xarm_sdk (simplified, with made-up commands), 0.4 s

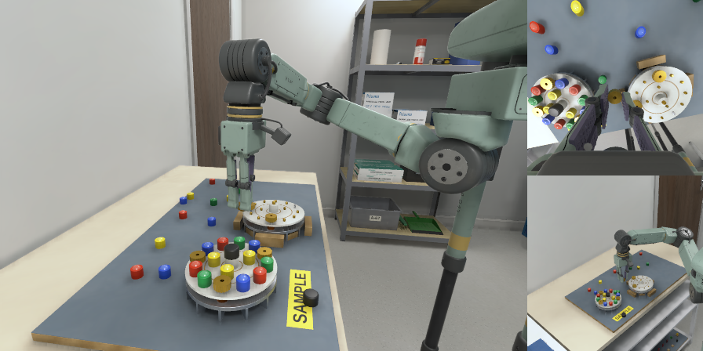R 647 102 121, 1 0 -100, -26 -97 -1, 22. Base. Camera 542 596 315, 13 -95 -28, -99 -14 2
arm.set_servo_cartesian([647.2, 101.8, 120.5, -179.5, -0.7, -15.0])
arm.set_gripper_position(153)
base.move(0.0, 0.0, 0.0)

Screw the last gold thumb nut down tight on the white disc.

arm.set_servo_cartesian([581.1, 21.7, 120.7, -180.0, 0.0, 26.9])
arm.set_gripper_position(0)
base.move(0.0, 0.1, 0.0)
